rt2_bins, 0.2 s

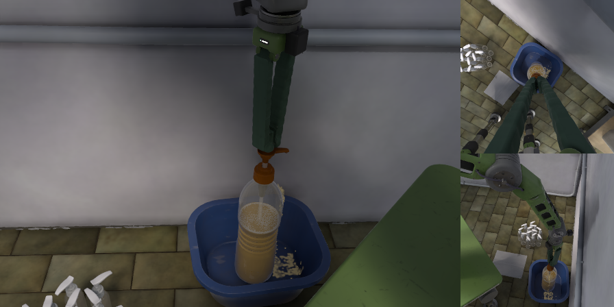R 577 -273 394, 0 0 -100, 0 -100 0, 0. Camera 185 294 892, 51 -60 -62, -75 -67 3

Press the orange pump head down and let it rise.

0 128 128 129 128 128 128 255
